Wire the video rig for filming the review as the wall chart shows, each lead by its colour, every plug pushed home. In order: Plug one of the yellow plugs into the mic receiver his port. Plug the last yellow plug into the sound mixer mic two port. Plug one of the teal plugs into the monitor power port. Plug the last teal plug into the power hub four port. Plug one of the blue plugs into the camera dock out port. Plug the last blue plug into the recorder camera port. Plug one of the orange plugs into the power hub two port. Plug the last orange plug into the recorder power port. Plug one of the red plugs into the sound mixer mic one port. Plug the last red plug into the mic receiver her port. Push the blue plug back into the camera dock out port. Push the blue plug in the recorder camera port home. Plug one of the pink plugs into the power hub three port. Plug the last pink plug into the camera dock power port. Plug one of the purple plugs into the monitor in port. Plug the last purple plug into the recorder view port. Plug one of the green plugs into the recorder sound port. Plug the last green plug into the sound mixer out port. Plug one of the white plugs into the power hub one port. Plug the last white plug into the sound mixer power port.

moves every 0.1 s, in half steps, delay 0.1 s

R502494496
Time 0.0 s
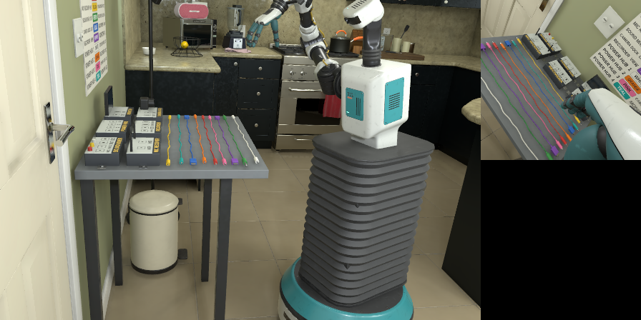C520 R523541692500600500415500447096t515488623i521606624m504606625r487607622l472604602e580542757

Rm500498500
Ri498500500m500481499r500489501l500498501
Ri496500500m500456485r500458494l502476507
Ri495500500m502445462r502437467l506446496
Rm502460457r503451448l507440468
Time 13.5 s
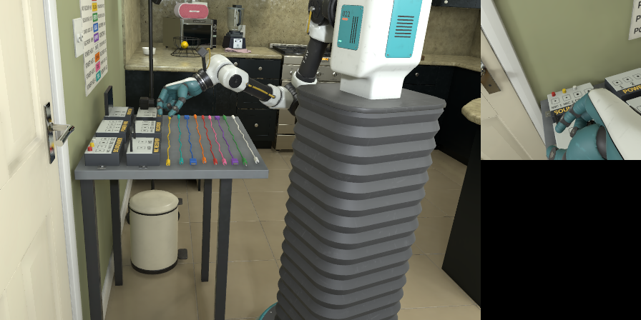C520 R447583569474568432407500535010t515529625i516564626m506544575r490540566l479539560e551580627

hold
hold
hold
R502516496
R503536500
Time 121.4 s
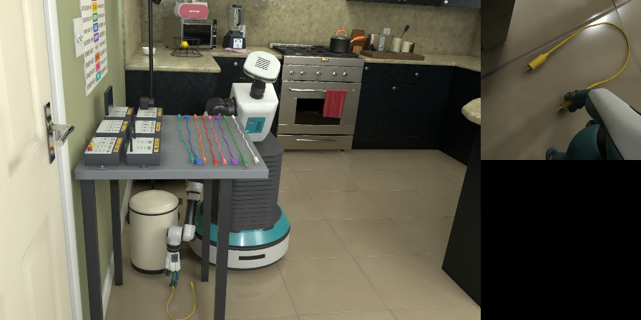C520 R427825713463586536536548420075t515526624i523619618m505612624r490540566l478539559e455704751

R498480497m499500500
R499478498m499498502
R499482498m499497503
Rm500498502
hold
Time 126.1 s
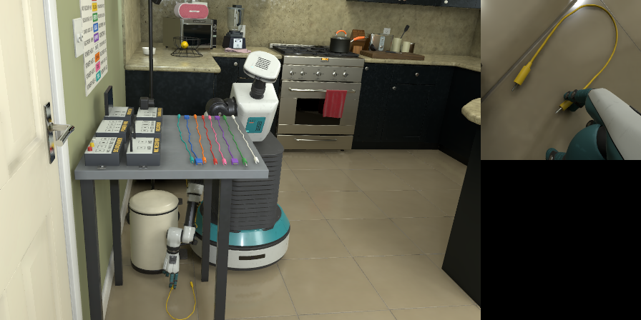C520 R430826713482587546512548413076t515526624i525620618m504613624r490540566l478539559e456704747

R502490499m502510497
R500490500m502505499
R498488501m503496502
R499484498m503490504
R499480498i498501499m503493503
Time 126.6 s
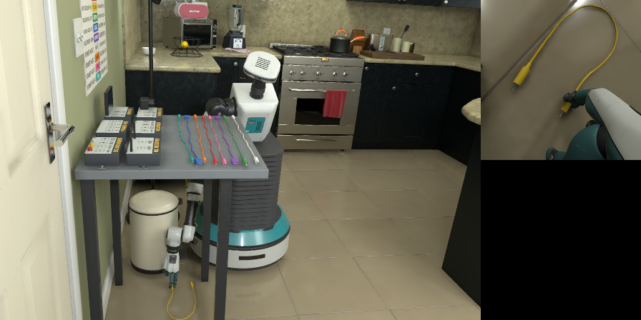C520 R430825712482587547512549414076t515526624i525617619m503618623r490540566l478539559e455704749

R497478500i498502499m503499501
R497482500i499502499m502497501
hold
hold
hold
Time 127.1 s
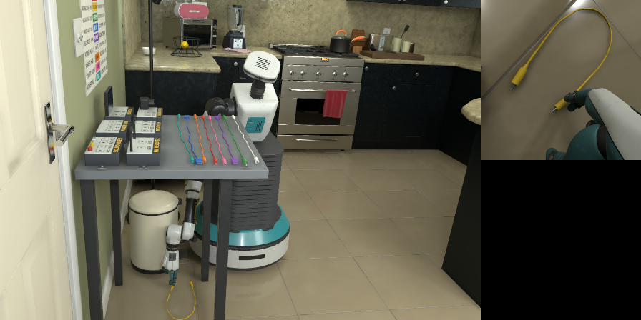C520 R430822712482586547512549414074t515526624i523618619m507610626r490540566l478539559e453704754

R500496500
Ri499490505m498498499
Ri499491504
Ri499494503m498499499
hold
Ri500501500
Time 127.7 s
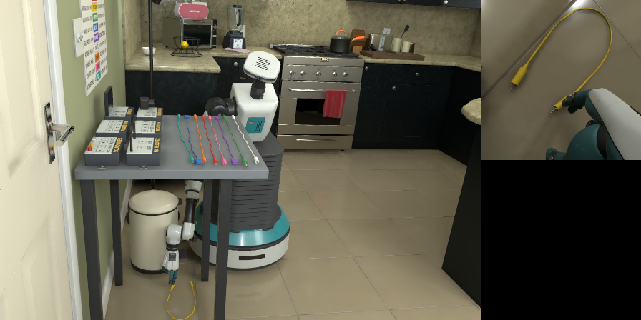C520 R430822712482586547512549414068t515526624i522610623m505608625r490540566l478539559e453704754

hold
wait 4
R506502498
R510508497
R510510497
R504506499
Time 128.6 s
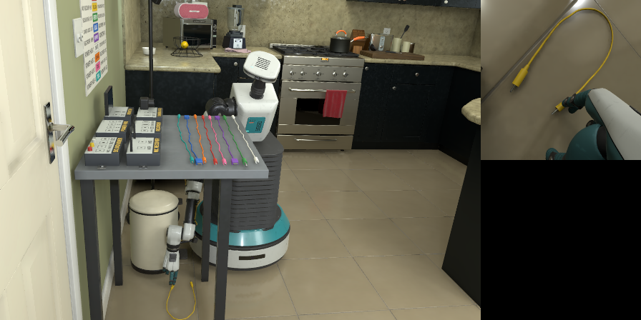C520 R431823712482586547512549414068t515526624i522609623m504608625r490540566l478539559e454704752

R500504500
R500504500
R501504502
R501502502i499502499m500501500
R501504502i498503498m501503500
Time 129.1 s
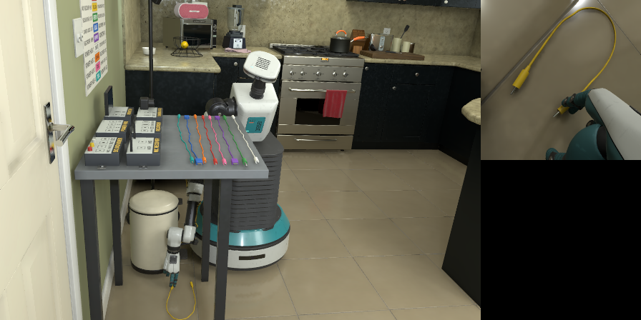C520 R431825711482587547512549414067t515526624i522609623m503607625r490540566l478539559e456704748

R500504503i498505497m502504499
R501504504i497507496m504506499
R501504504i496507496m506508498
R501506504i494507496m507510498
Ri492507496m509510497
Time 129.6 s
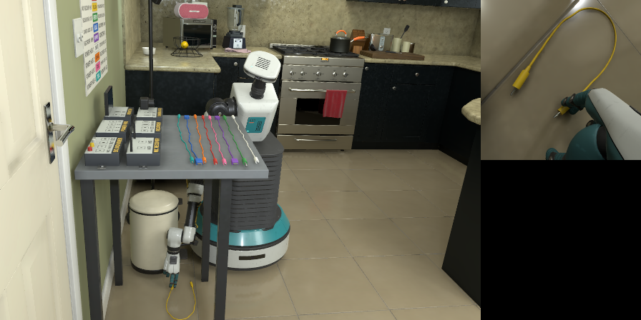C520 R431826711482587545512548413068t515526624i524610623m503607625r490540566l478539559e457704745

R501504504i490507496m510512497
Ri490507496m510512497
Ri490503497m510511497
Ri490498500m510511498
Ri490495501m510510498
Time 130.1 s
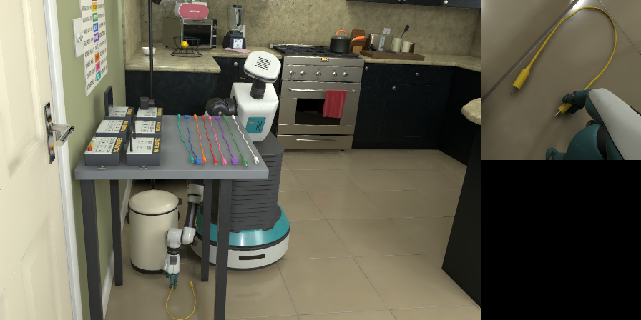C520 R431827711482588545512547413071t515526624i524615620m504608625r490540566l478539559e457704743

Rm509510498
hold
Rm510512497
R501498504m510514496
R501496504m510515496
R501494502m510516495
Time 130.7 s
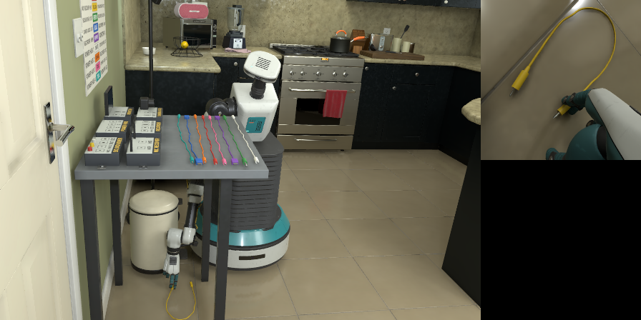C520 R431827711482588545512547413068t515526624i524612622m504606625r490540566l478539559e458704743

R501492502m510516495
R500490500m510516495
R500488500
R499484498m510510497
R499482498m510501499
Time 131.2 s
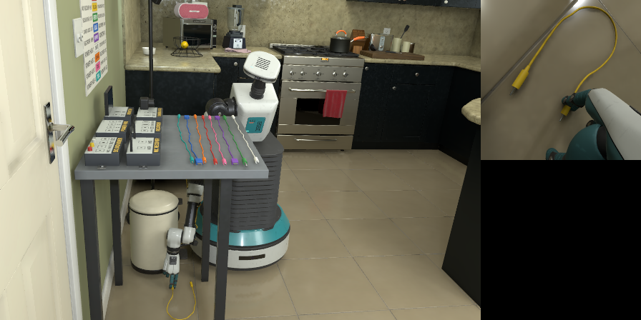C520 R431826711482587546512549413073t515526624i524612622m504616623r490540566l478539559e457704745

R496478498i491502498m509491502
R497480500i497510495m503486504
Ri499505498m502497501
Ri499505498
hold
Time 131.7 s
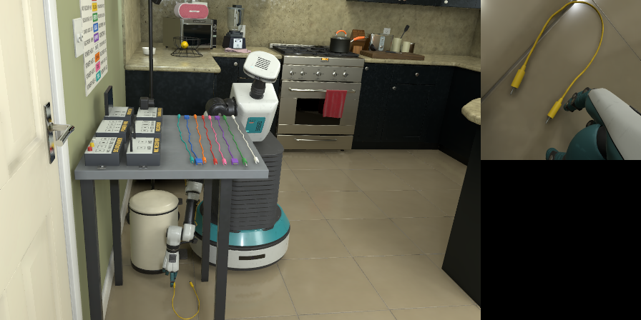C520 R430823710482586547512549414070t515526624i515605624m512617622r490540566l478539559e454704751

hold
hold
hold
Ri500505498m498506499
Ri505509496m493504500
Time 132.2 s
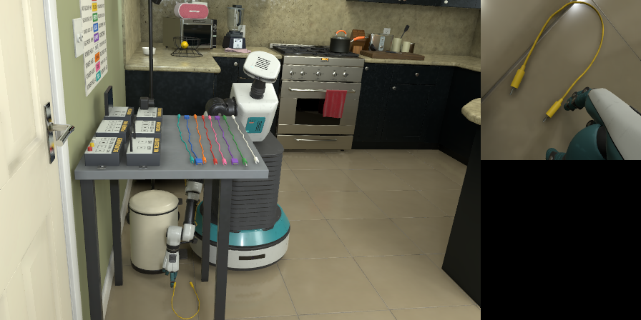C520 R430823710482586547512549414072t515526624i515606624m513618622r490540566l478539559e454704751

Ri506509496m492502500
Ri506508496m494499501
hold
hold
hold
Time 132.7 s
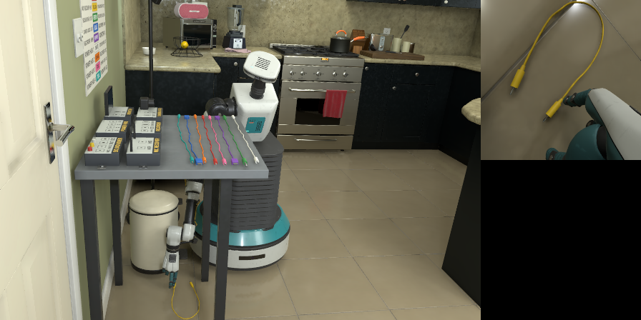C520 R430823710482586547512549414077t515526624i522614621m505622622r490540566l478539559e454704751

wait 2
R496486501502500496500
R491474502504498495500
R490462503505496494500
R495458506507494492500
R496454505507494490500
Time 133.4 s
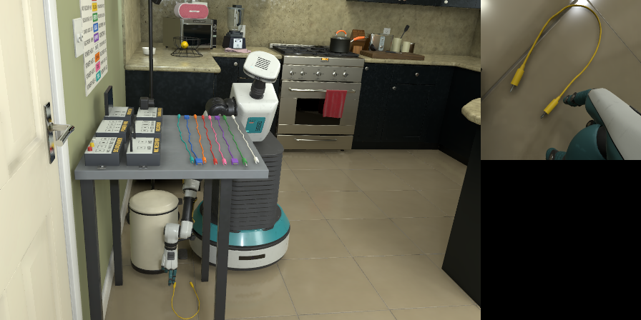C520 R429818711484586549515551415077t515526624i522614621m505622622r490540566l478539559e450703754

R502454506507492490500
R506452508507490490500
R508450511506488488500
R508446511504486489500
R511446512504484489500
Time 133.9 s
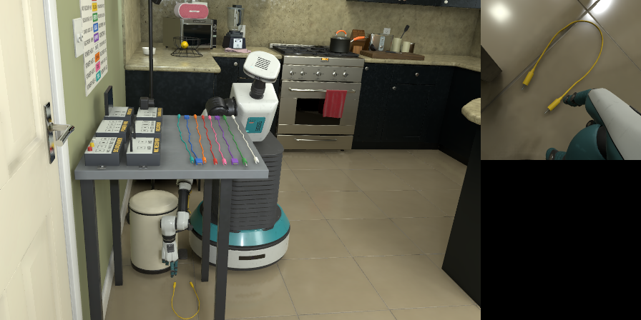C520 R430807713487584552527554420077t515526624i522614621m505622622r490540566l478539559e441699763

R515446514503482490500
R515444516503482490500
R517444520501482492500
R517444520501482492500
R519444526502482493500
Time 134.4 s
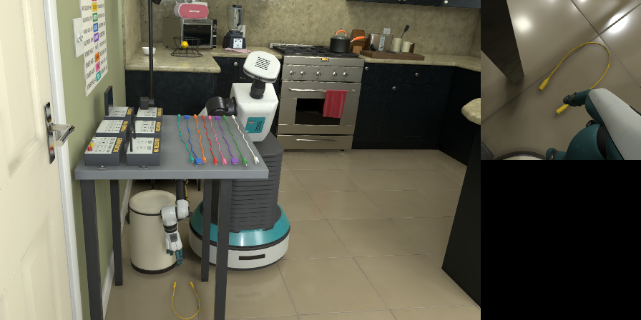C520 R434794716485585551543552426077t515526624i522614621m505622622r490540566l478539559e432692771

R519442528502484493500
R522440536501488494500
R523440540501490494500
R523442550505494496500
R523444553508498497500
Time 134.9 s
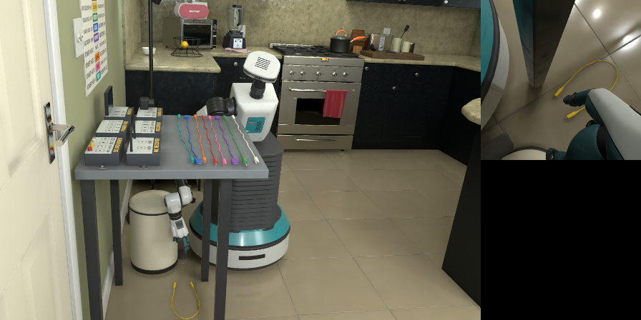C520 R439779726483585551554551433078t515526624i522614621m505622622r490540566l478539559e421680781

R523446560510500497500
R524448565510498497500
R523452568514494499500
R522454566517488500500
R518456564517482500500
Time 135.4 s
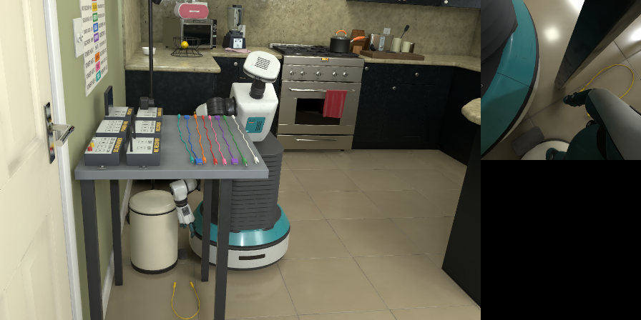C520 R445767742482579558557557441078t515526624i522614620m505622622r490540566l478539559e415669789

R514460562517478500500
R510464560517476500500
R507468552517478500500
R504474542516482501500
R501482532513486500500
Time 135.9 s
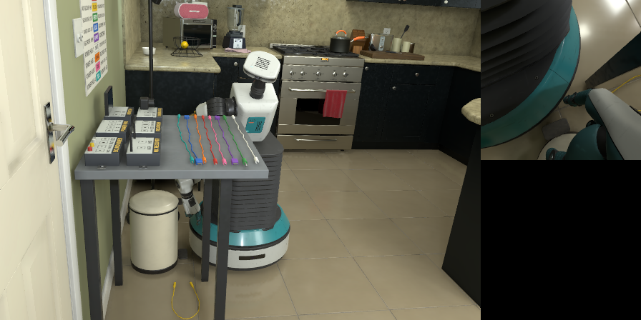C520 R447759754472572564566563459078t515526624i522614620m505622622r490540566l478539559e415666793

R502490519
hold
hold
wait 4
R501500502
hold
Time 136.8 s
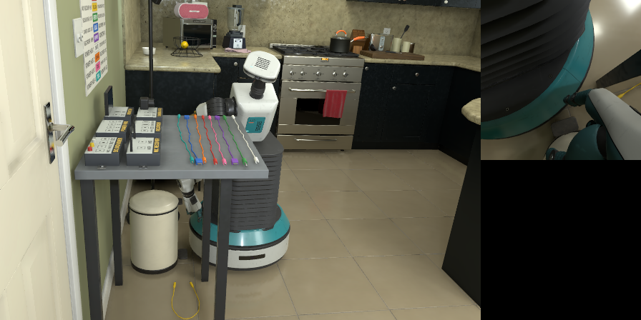C520 R447757758469569566568565465078t515526624i522615620m505622622r490540566l478539559e417666794

hold
hold
B499504499
B495514495
B489528489
B484542484
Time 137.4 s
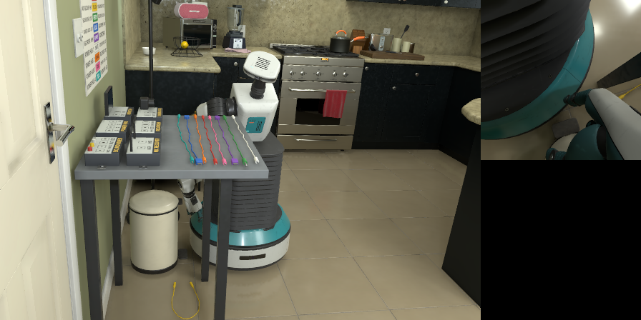C520 R448758759469569566568564464078t515526624i522615620m505622622r490540566l478539559e419666796

B480551480
B479555479
B480553479
R499498498 B483547482
B487535486
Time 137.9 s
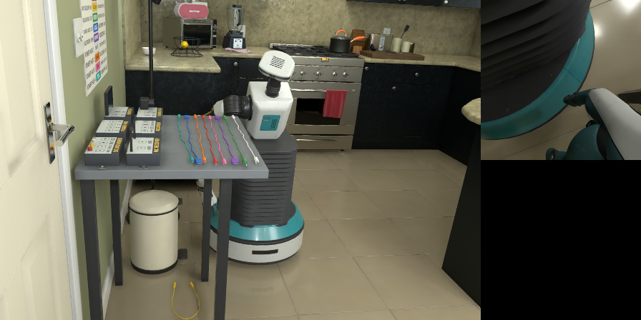C520 R468757779473569568565565460078t515526624i522615620m505622622r490540566l478539559e441666818

B492521492
B499509498
B508507503
B519513507
R504496499501500502500 B529522511
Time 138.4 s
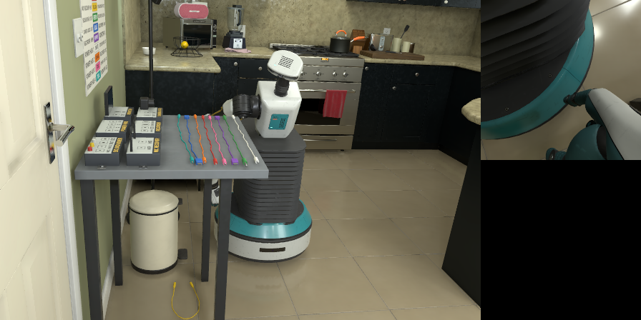C520 R477758785475569568564564458078t515526624i522615620m505622622r490540566l478539559e451666824

B538529514
B544535516
B548538518
B550539519
B550539519
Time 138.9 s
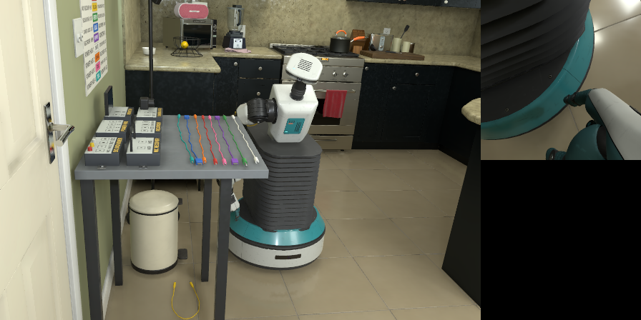C520 R498757765472568567566565462078t515526624i522615620m505622622r490540566l478539559e470667803

B546536517
B540531515
B533525512
B524518509
B513510505
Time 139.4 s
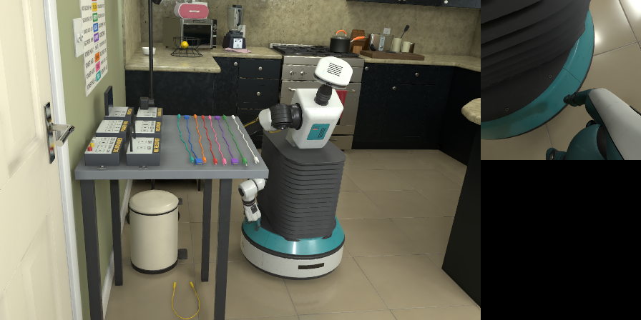C520 R522757742468568565568565466078t515526624i522615620m505622622r490540566l478539559e492666779

B507503502
B510499502
B520497503
B531496505
B540496507
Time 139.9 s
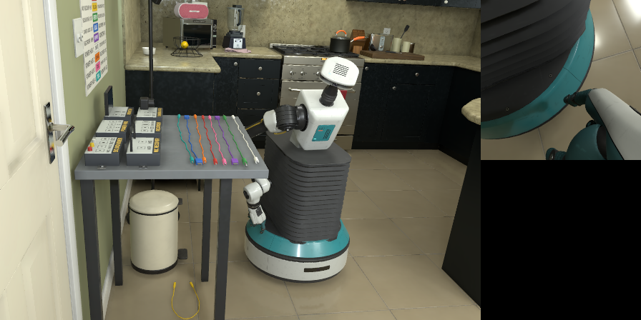C520 R526757735467569565569565466078t515526624i522615620m505622622r490540566l478539559e496667771

B547496509
B550495509
B550495509
B547495508
R500496503 B543496507
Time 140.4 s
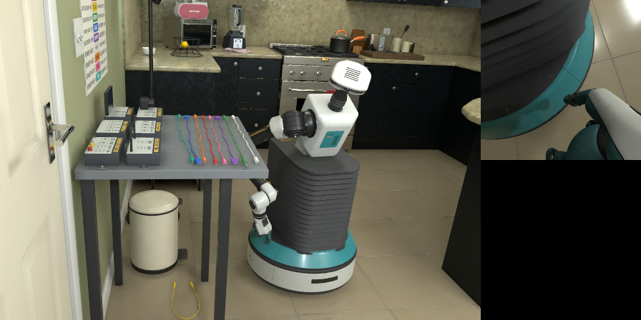C520 R532758710465568564569565469078t515526624i522615620m505622622r490540566l478539559e501667745

B535496506
B525497505
B514498503
hold
hold
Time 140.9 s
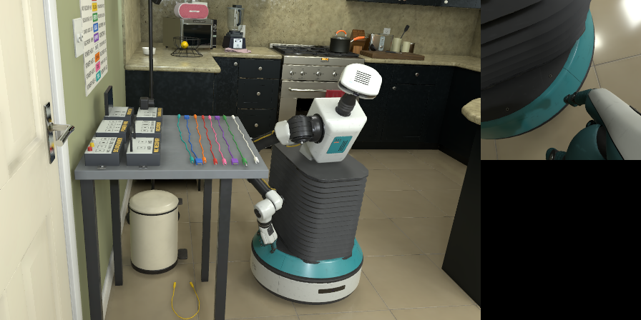C520 R536757693464568563570565470078t515526624i522615620m505622622r490540566l478539559e504666727

hold
hold
hold
R496504498501508504500
R490512497499516508500
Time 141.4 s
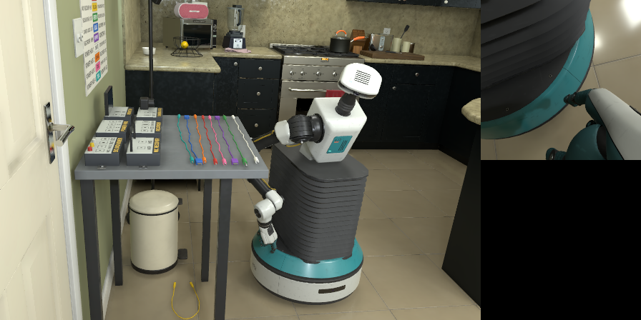C520 R536757693464568563570565470078t515526624i522616620m505622622r490540566l478539559e504666727

R485522494498526514500
R484526492499530516500
R482528489498532517500
R482528489498532517500
R480528490498534517500
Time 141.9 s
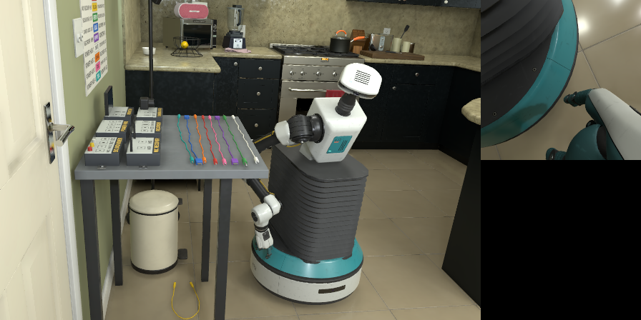C520 R533764691471565570553572455078t515526624i522616620m505622622r490540566l478539559e506670727

R480528490498534517500
R481528492498534517500
R481528492496534515500
R481528492496534515500
R481528492496534515500
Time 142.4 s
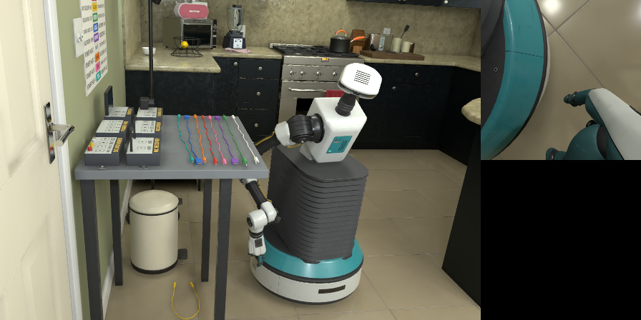C520 R529771689483563576530577443078t515526624i522616620m505622622r490540566l478539559e508672726

R481528492498534517500
R481528492496534515500
R480528493496534515500
R481528494496532515500
R481530492496534515500
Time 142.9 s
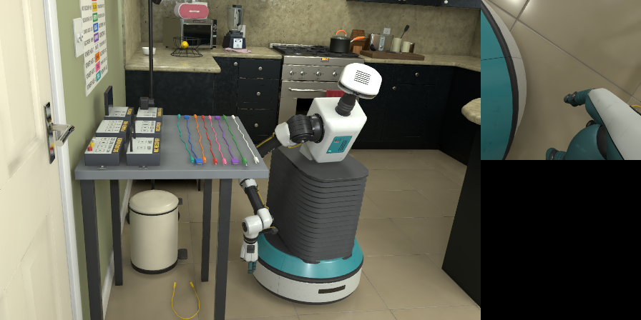C520 R524779687499563577499577437078t515526624i522616620m505622622r490540566l478539559e511677724

R481530492495534516500
R480528493494534515500
R481528494494534515500
R480528493495534514500
R480528493495534514500
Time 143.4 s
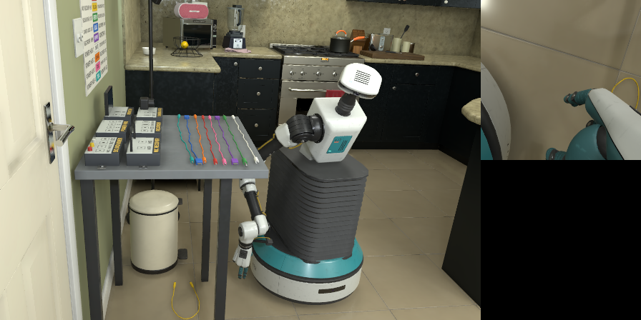C520 R520786685512566574473574438079t515526624i522616620m505622622r490540566l478539559e513680723

R478528494494534515500
R481528494494534515500
R481528494494534515500
R481526494494534515500
R481526494492534513500
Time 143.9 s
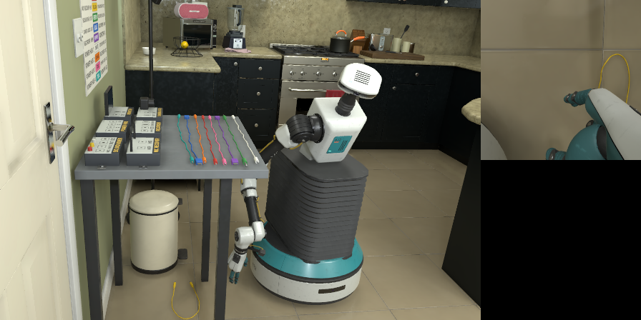C520 R515795683525572565448567447079t515526624i522616619m505622622r490540566l478539559e517684721

R482526493492534513500
R482528493492534513500
R481528494492534513500
R481528494491534514500
R481528494491534514500
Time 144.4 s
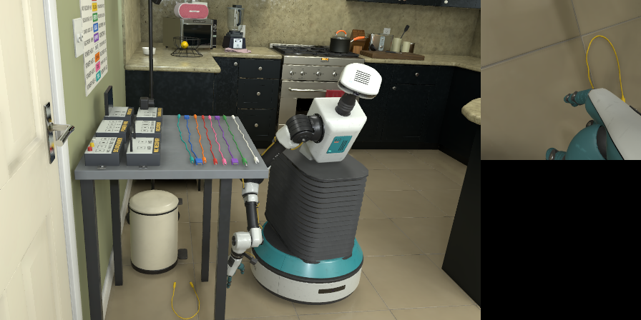C520 R511802681534578552427557462079t515526624i522617619m505622622r490540566l478539559e521688718

R484526495491534514500
R482528496492534516500
R483528498490532517500
R485530496490532517500
R487530500489532518500
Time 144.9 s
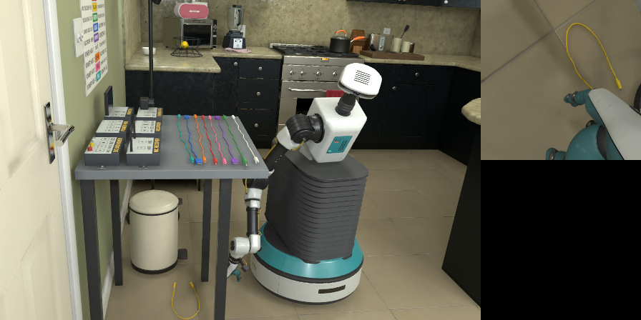C520 R506810679536586536412545482079t515526624i522617619m505622622r490540566l478539559e526693714

R490530497489530518500
R496528501489528516500
R500524500490524513500
R501518502491520512500
R504512502494514509500
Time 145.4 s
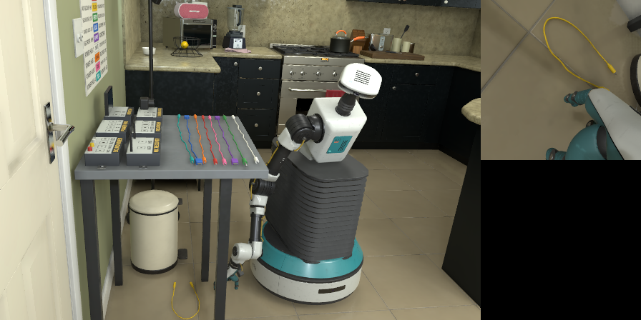C520 R504819678531593519405532502079t515526624i522617619m505622622r490540566l478539559e533698709

R501506502496508505500
hold
hold
hold
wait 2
B500499500
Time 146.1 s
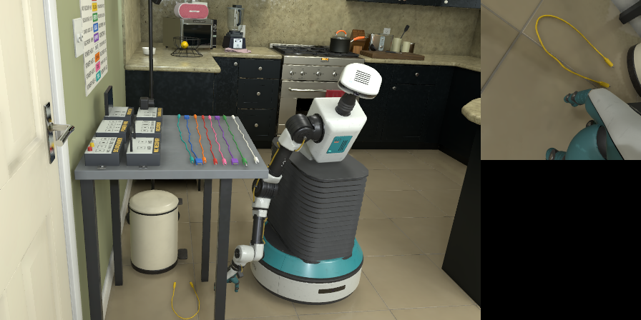C520 R504821678529595515404528507079t515526624i522617619m505622622r490540566l478539559e536700707

B500491500
B501478499
B501463497
B501454497
B501451497
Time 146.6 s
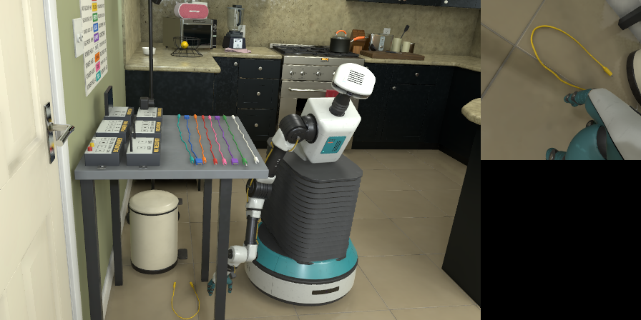C520 R494821675529595515404528508079t515526624i522617619m505622622r490540566l478539559e528700705

B501456497
B501467498
B500484499
hold
hold
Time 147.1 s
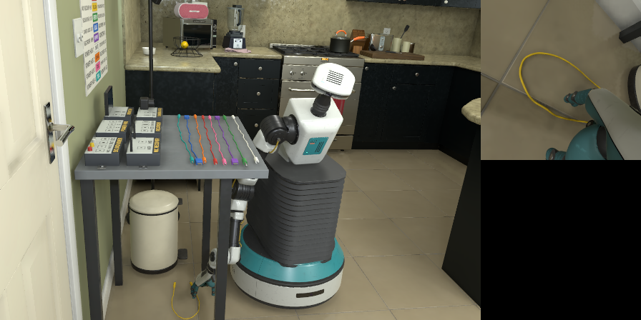C520 R478821670529595514404528508079t515526624i522617619m505622622r490540566l478539559e510700699

hold
hold
hold
hold
R501502504501496494500
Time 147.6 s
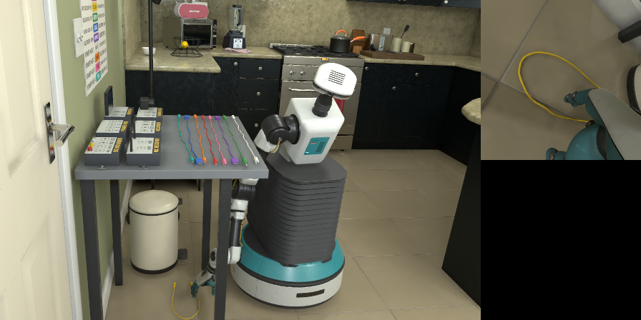C520 R478821670529595514404528508079t515526624i522617619m505622622r490540566l478539559e510700699

R502508509502490489500
R501510512502488486500
R501510512500486487500
R498510511500486487500
R496508511499484488500
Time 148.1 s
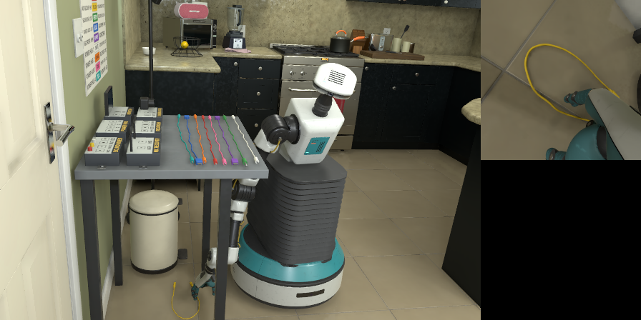C520 R479824673537591519407538499079t515526624i522617619m505622622r490540566l478539559e510700696

R496506508497484490500
R494506509497486492500
R493504508497486492500
R492502506495486494500
R491500504495486494500
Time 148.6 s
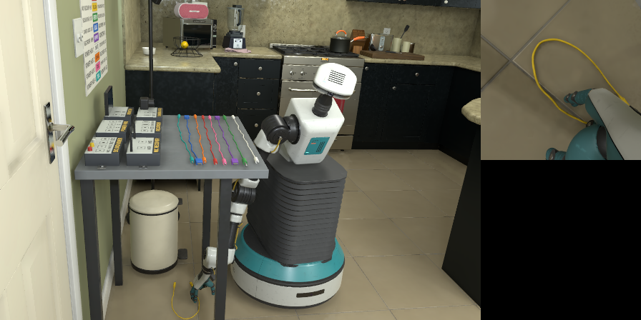C520 R478826675541589521411544488079t515526624i522617619m505622622r490540566l478539559e511701692

R492500506495490496500
R501498504497494500500
R512498503m499503498
R524498505m499506497
R532498506m499506497
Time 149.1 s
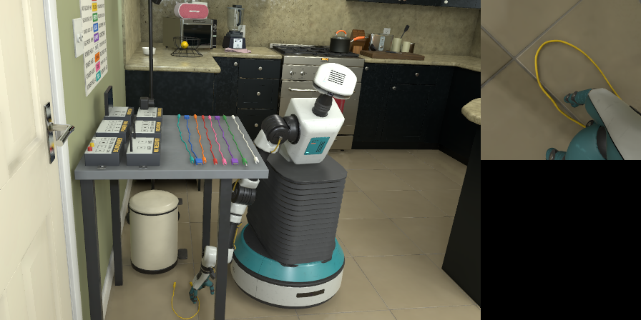C520 R477826675541589522413545481079t515526624i522617619m503622622r490540566l478539559e511701691

R535496506m501502500
R535496506m502495503
R533496507m503488506
R532496506m503486506
R531498504m502485505
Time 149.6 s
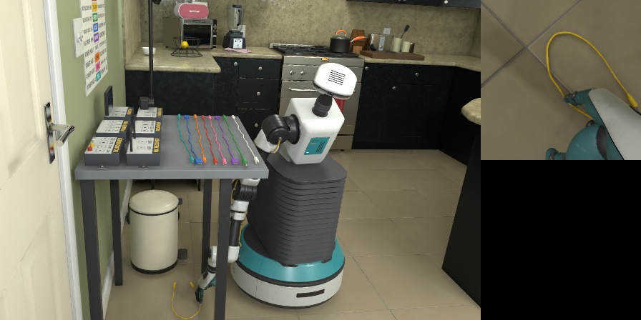C520 R486826677541589522413545481077t515526624i522617619m506618624r490540566l478539559e512701699

R528498504m500491502
Rm498504498
R507496502m498510497
Rm499510497
Rm499509497
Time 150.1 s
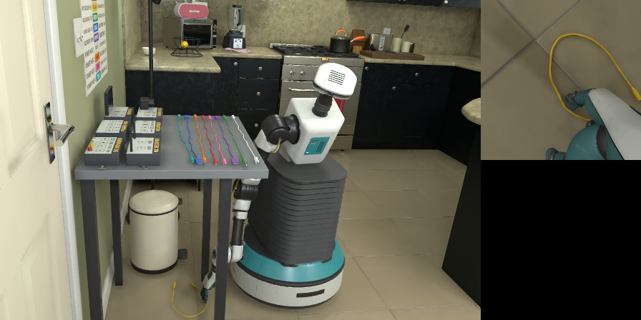C520 R489826677541588522413545481076t515526624i522617619m504616624r490540566l478539559e514701701

Rm499512495
Rm499514493 B500502500
Rm499514493 B501511500
B504524500
Rm501503498 B506538500
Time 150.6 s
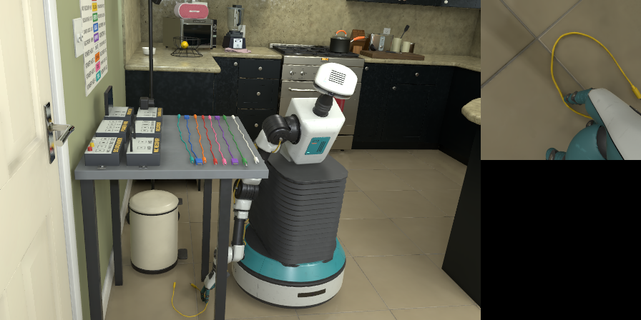C520 R492826678541589522413545481083t515526624i522617619m503631618r490540566l478539559e515700702

Rm501489505 B507549500
B508557500
B509562500
B510562500
B509559500
